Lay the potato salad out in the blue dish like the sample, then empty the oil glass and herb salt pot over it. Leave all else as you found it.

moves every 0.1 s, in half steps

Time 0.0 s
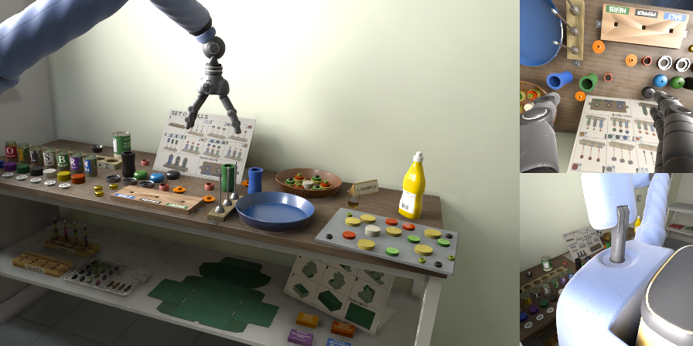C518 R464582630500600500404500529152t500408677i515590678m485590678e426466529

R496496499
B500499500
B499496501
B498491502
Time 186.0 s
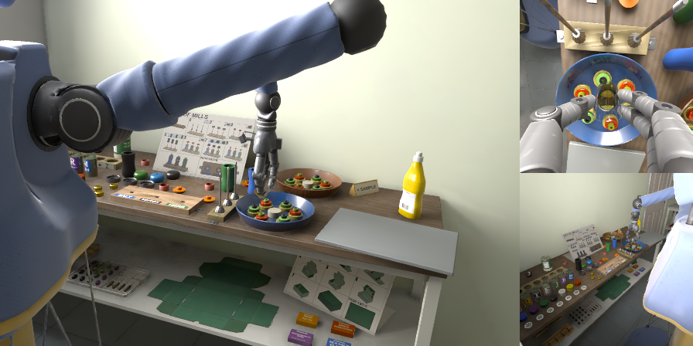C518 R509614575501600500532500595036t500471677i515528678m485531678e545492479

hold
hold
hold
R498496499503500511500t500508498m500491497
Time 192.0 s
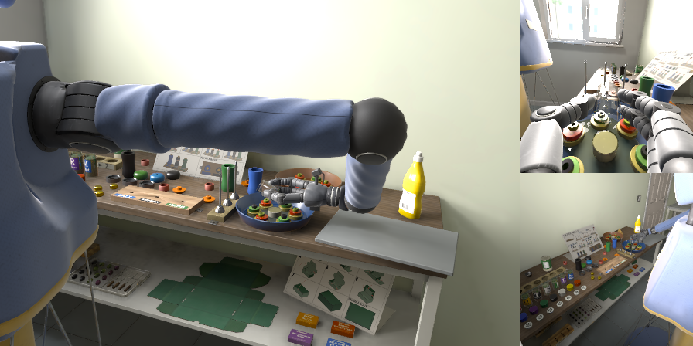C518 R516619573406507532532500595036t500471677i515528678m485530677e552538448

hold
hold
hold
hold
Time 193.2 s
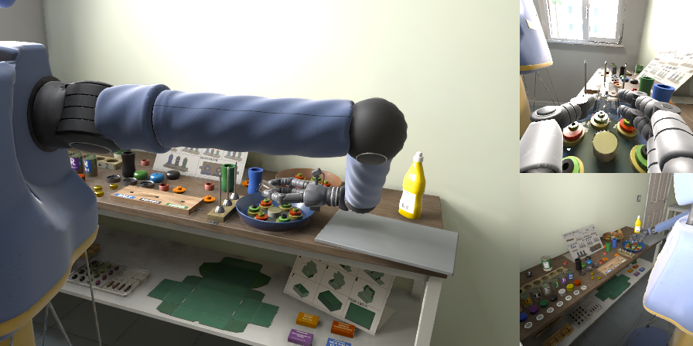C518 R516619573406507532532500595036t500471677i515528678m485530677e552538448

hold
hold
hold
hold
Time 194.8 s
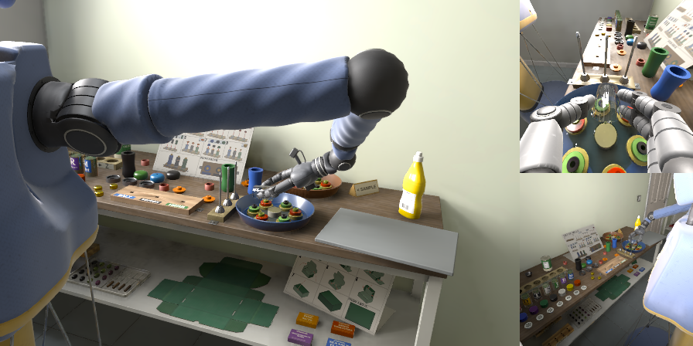C518 R511619574422556527533500594036t500471677i515528678m485530677e549517447

R489486503489500467500
R489484501489500467500
R489484501488500467500
R489484501488498467500
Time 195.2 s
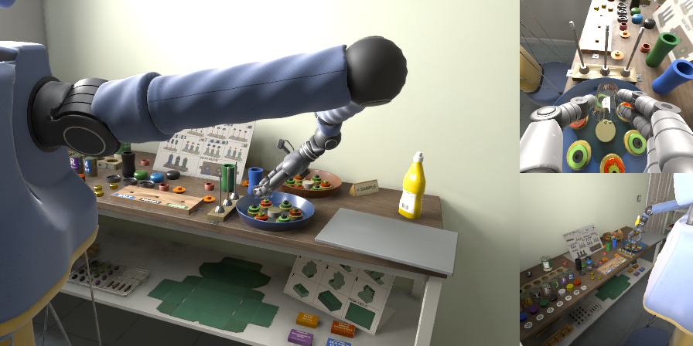C518 R510618574438575522533500594036t500471677i515528678m485530677e548512449

R491484503489498467500
R505484506496492473500
R521482507502486480500
R543484511507478479500
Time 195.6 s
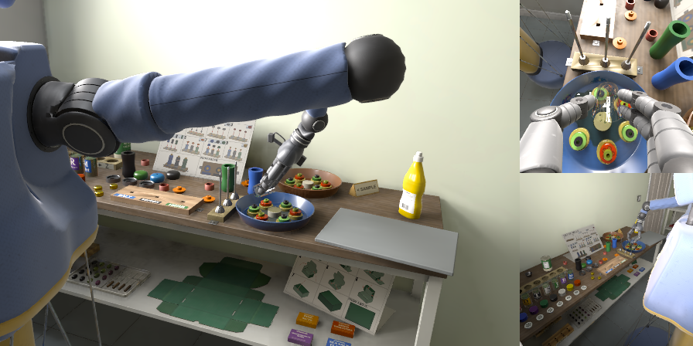C518 R512615575453587516528497596036t500471677i515528678m485530677e549511453

R554488515509474478500
R559490519510472476500
R561492519510472476500
R563492520510472474500
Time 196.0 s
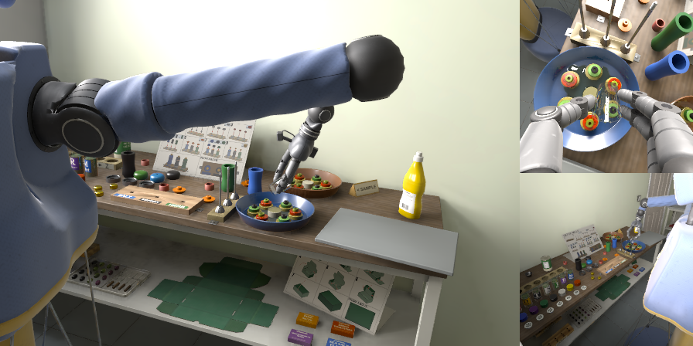C518 R525614579464592514507488599036t500471677i515528678m485530677e550512458

R565494521510472474500e502492528
R567494521510472474500
R567496519510472474500
R565496519510472474500
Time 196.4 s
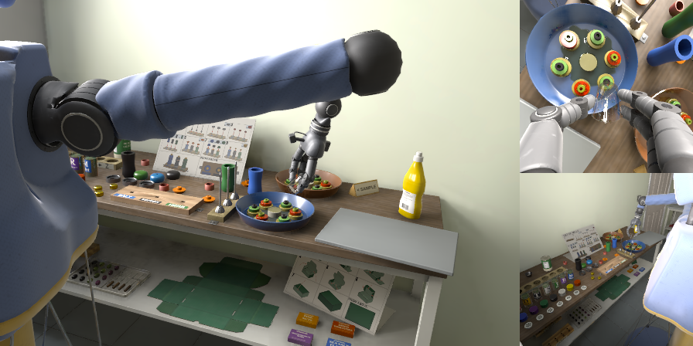C518 R540613583478597515484481597036t500471677i515528678m485530677e550509463

R567496519510474474500
R567496519510474474500
R567496519510472474500
R567496519510472474500
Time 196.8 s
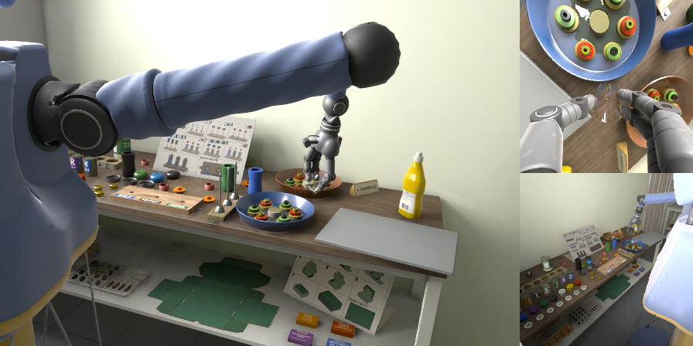C518 R555613588492598518461480590036t500471677i515528678m485530677e549506465

R569496520510472474500
R568496517510472474500e496486501
R567496519512472475500e496488499
R565498519513472473500
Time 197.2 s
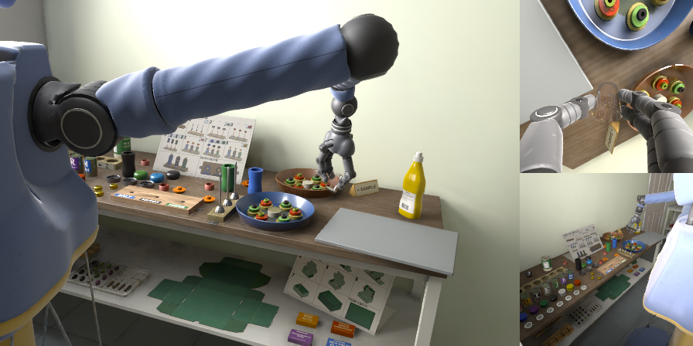C518 R570613592505597525440483578036t500471677i515528678m485530677e548502466

R564500518513474473500
R560506515510474474500
R555512513510472474500
R539526508512472475500
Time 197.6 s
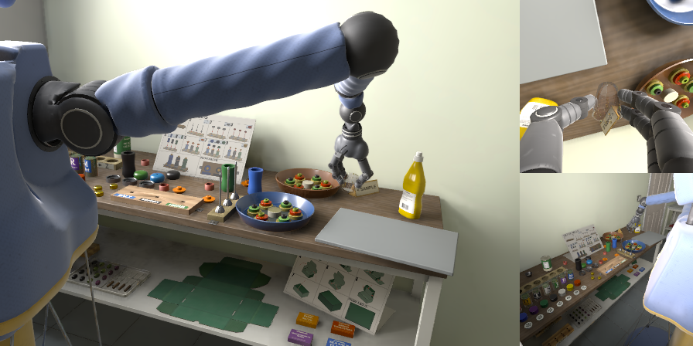C518 R583615596517593534423491563036t500471677i515528678m485530677e548502465

R524538503512474476500
R508544501510480480500e506526487
R501544498507484483500e507530490
R496538499505490491500
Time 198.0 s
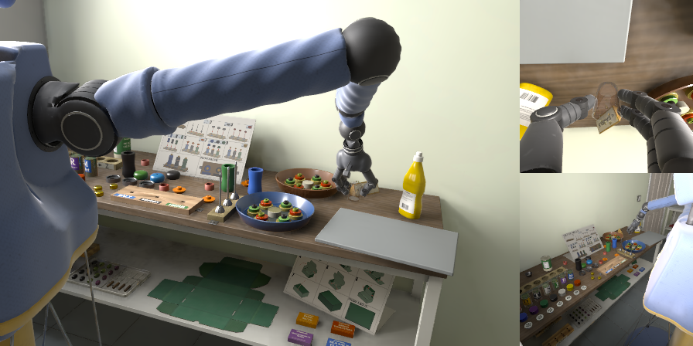C518 R587624597523588542413499550036t500471677i515528678m485530677e548505462

R496528499t500507498i500496499m500493498
R499518497t500502500i500499500m500497500
R498510499t500499500i500501500m500501500
R496504499t500498500i500502500m500502500
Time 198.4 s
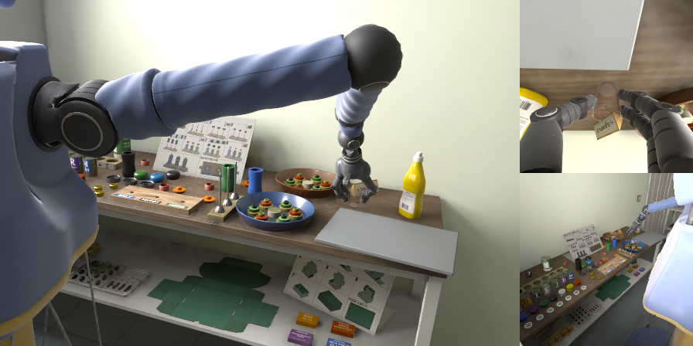C518 R587629597524587543412500548038t500470677i515529678m485531678e549508462

Rt500497500i500503500m500503500
Rt500496500i500504500m500504500
Rt500491499i500509500m500508500
Rm500506500
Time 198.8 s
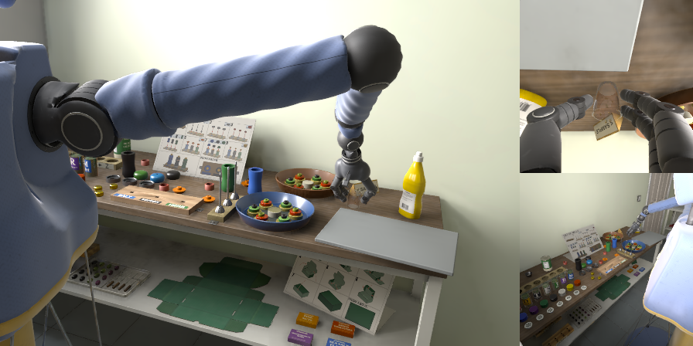C518 R587630597524587543412500548048t500464677i515534678m485536678e549508462

Rm500503500
R499494497
R499478497
R498458499
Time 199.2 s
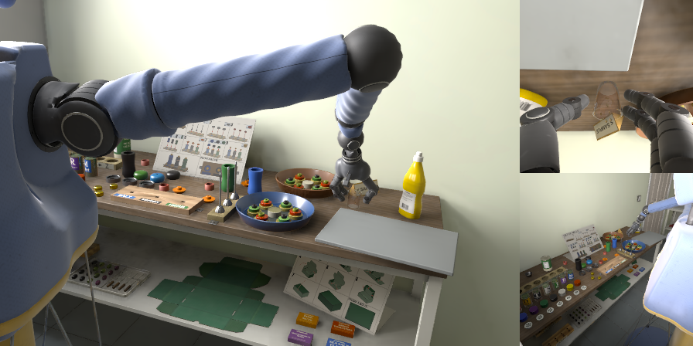C518 R587629597524587543412500548057t500459676i515539678m485539678e549507461

R498432499
R496414499t500497500i500503500m500503500
R489398503498498499500
R477398507496498501500
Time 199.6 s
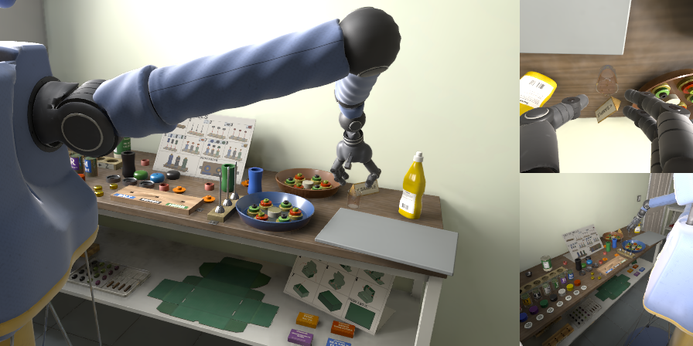C518 R586613597524587543412500548061t500457676i515541678m485541678e546499459

R447416521495498503500e493474517
R416446532e498486527
R397470539495498503500
R393480539
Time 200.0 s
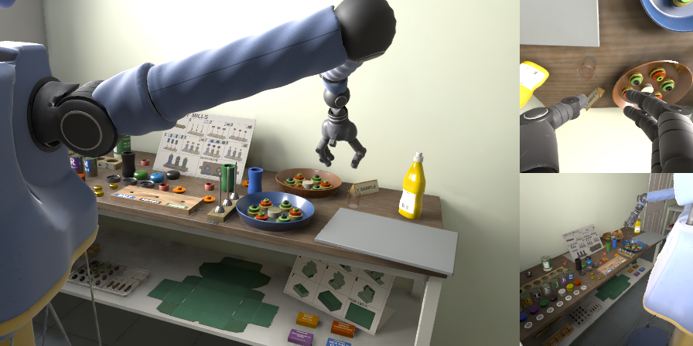C518 R571600604522588541412500547063t500456676i515541678m485542678e545494463

R391486539497500503500
R392490537497498503500e501490557
R391492539495498503500
R391492541
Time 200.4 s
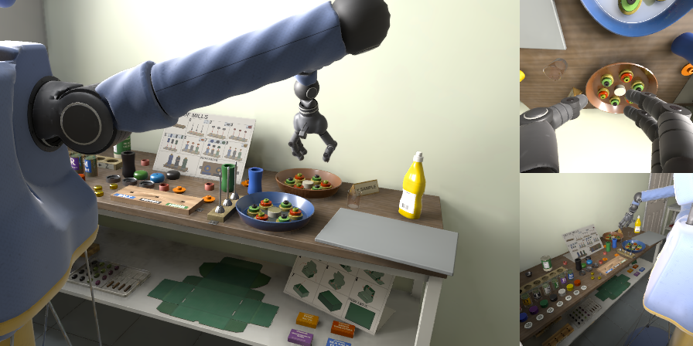C518 R549598612521590538412501547063t500456676i515541678m485542678e544490476

R391492541497498503500
R393490539
R391492539497498503500
R391492539497498503500
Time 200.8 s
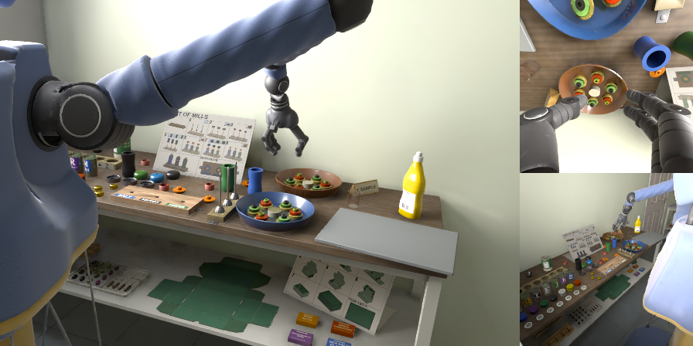C518 R526597621520591536411501546063t500456676i515542678m485542678e538480493

R391490539497496503500
R393492539497496503500
R393492539497498503500
R393492539497498503500
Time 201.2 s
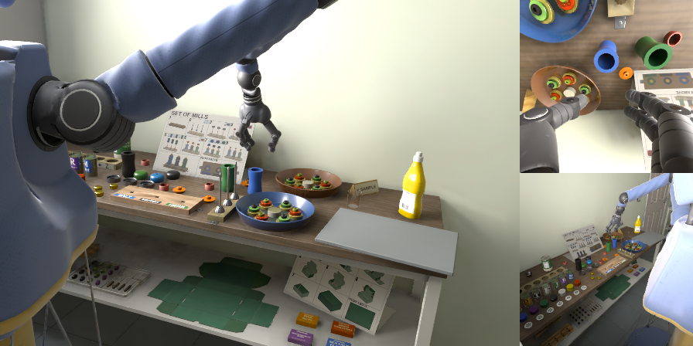C518 R503597630518592534411501545063t500456676i515542678m485542678e528469512

R391490539
R391492539499498504500
R392492537497498503500e465500577
R396492538497498503500e480524577
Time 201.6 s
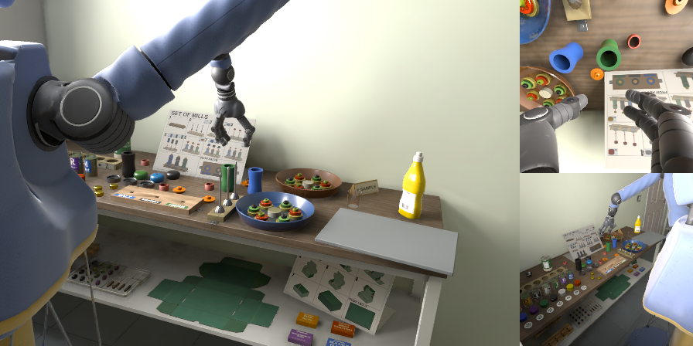C518 R481595638517593532410501544063t500456676i515542678m485542678e516463530

R407494534497498503500e489534568
R424494528e490530558
R453494515e498524533
hold
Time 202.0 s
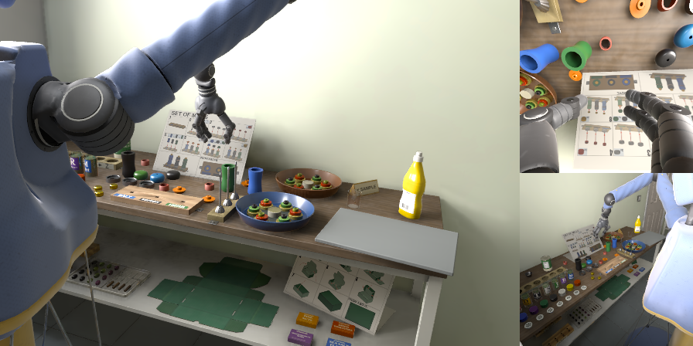C518 R465595645516594531410501543063t500456676i515542678m485542678e513467542

hold
hold
R498498499
hold
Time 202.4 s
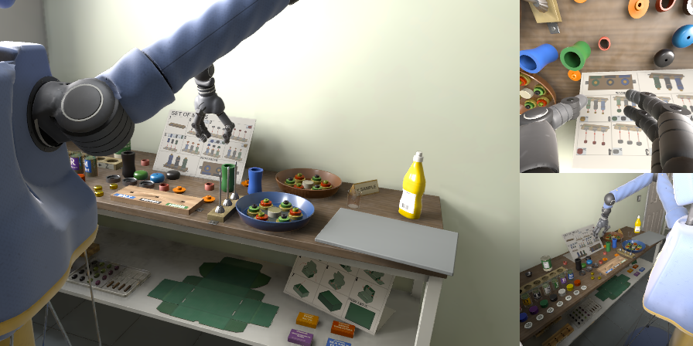C518 R465595645515594531410500543063t500456676i515542678m485542678e514468542

hold
R498498499
hold
hold
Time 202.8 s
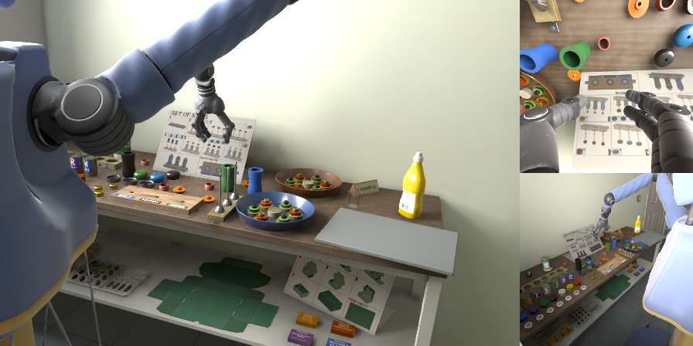C518 R465595645515594531410500543063t500456676i515542678m485542678e513468542

hold
B501501501
B504507504
B509516508
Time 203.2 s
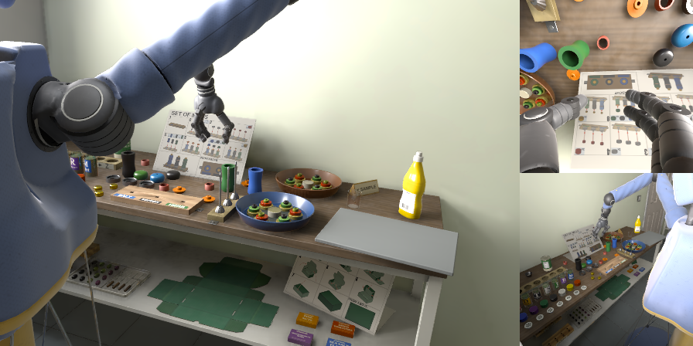C518 R464595646515594532410500543063t500456676i515542678m485542678e512468543

B514525512
B519533516
B523541521
B526547524
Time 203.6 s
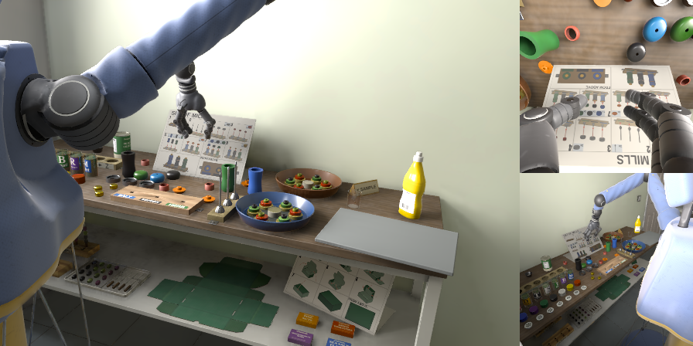C518 R442595660513594532408500538063t500456676i515542678m485542678e496467560

B529553527
B532557529
B533560531
B533562532
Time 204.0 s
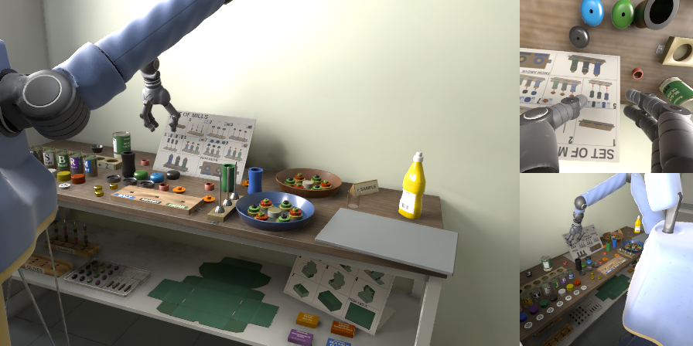C518 R404595682511594533405500531063t500456676i515542678m485542678e466467586

B534563532
R497496495500500500500 B533560530
B531556529
B529553527
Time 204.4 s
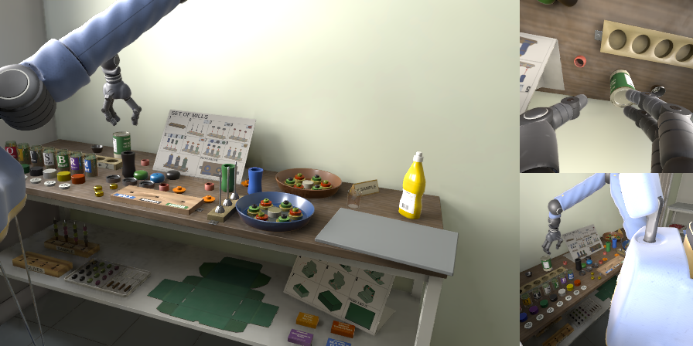C518 R361595701508594533402501522063t500456676i515542678m485542678e431468612

R501496498 B527547524
B523541521
B518533517
B514525513
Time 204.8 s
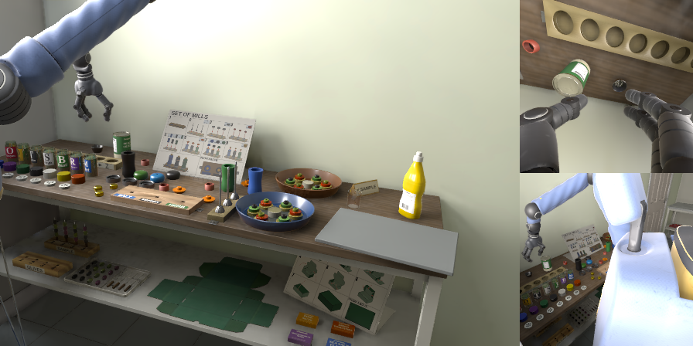C518 R330595713506594534401501516063t500456676i515542678m485542678e406468627

B509515508
B504507503
hold
hold
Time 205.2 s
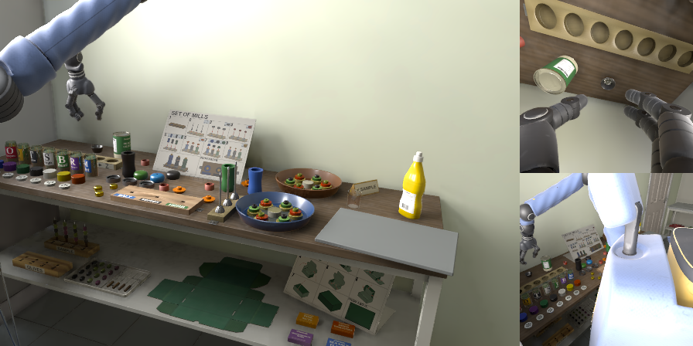C518 R323595715505594534401500515063t500456676i515542678m485542678e400468631

hold
hold
hold
hold
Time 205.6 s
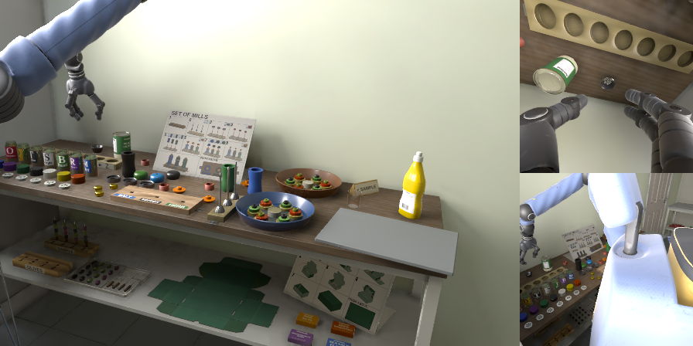C518 R323595716505594534401500514063t500456676i515542678m485542678e400468631

hold
R501522511
R500548527
R502572540
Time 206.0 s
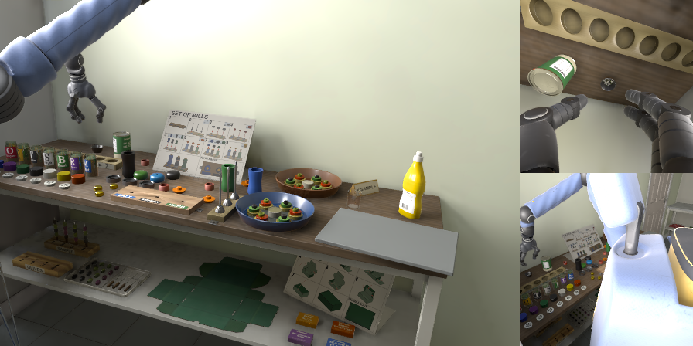C518 R323600718505594534401500514063t500456676i515542678m485542678e398470634

R502580547
R503576543
R501566536
R500550525
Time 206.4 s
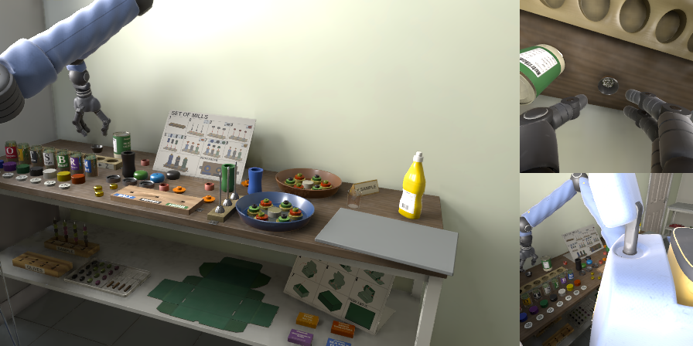C518 R324617728506594533401501515063t500456676i515542678m485542678e394478644

R500536519
R499518510e507526513
R499504504
hold
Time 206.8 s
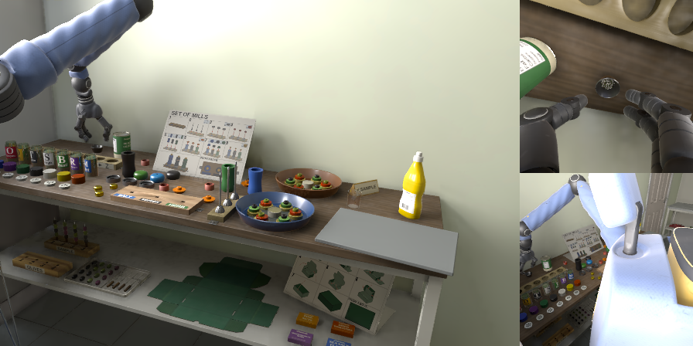C518 R324622731505594534401500514063t500456676i515542678m485542678e393482647

R499496497
hold
hold
hold
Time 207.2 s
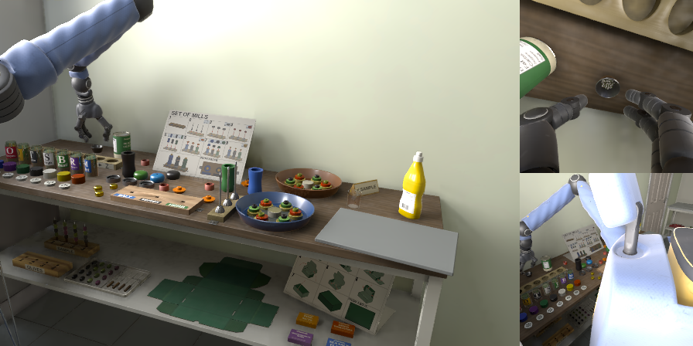C518 R324622731505594534401500514063t500456676i515542678m485542678e393482647

hold
hold
R497496497
hold
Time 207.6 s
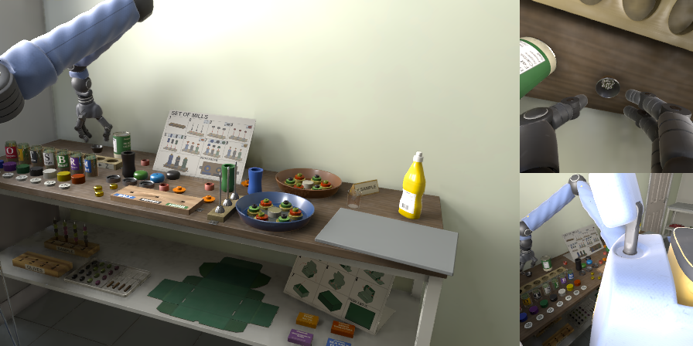C518 R324622731505594534401500515063t500456676i515542678m485542678e393482647

hold
hold
R500512500499498502500
R499528502
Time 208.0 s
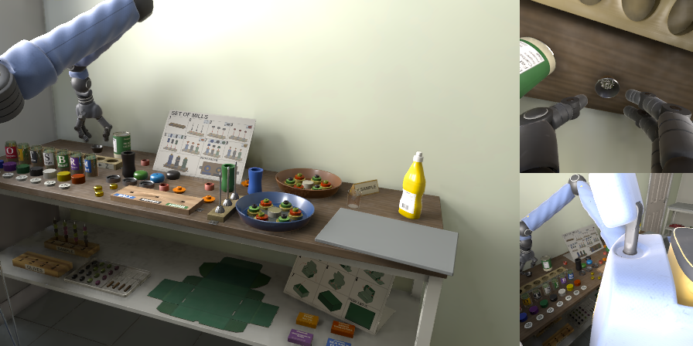C518 R324623731505594534401500514063t500456676i515542678m485542678e394483647

R501542504
R499544502
R498534499
R499520497t500504500i500496500m500496500
